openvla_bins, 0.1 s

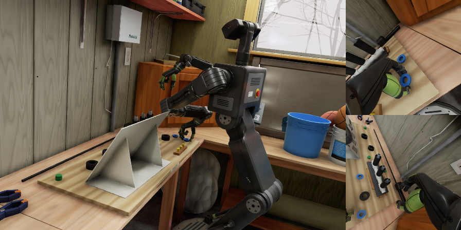R -35 -172 1752, -13 96 23, -94 -4 -34, 35, tips 15 22 124, 24 72 126, 6 72 126, -10 40 66, -22 39 60. L 89 151 1752, -12 96 23, 88 21 -42, 36, tips 15 -21 124, 24 -72 125, 6 -73 125, -10 -40 66, -21 -39 60. Base. Camera 584, 12 -96 -24

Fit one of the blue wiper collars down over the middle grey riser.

128 128 128 128 128 128 91 128 128 128 128 128 128 128 128 128 128 128 128 128 128 128 128 128 128 128 128 128 52 128 125 128 128 129 128 128 129 128 128 128 127 128 128 127 128 128 128
